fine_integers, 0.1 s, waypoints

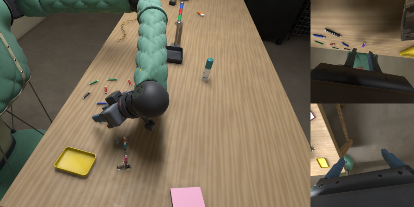R 603 -652 1020, 0 0 -100, 0 -100 0, 110. L 547 -182 861, -67 33 -66, -44 -90 0, 35. Camera 691 -641 1349, 1 74 -68, 99 7 9
60271,-65213,102043,-31407,0,21,11000,54703,-18191,86053,-26420,6057,11866,3453

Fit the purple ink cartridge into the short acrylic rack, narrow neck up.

60340,-65192,102021,-31414,0,11,11000,54692,-18288,85837,-26389,6111,11898,3453
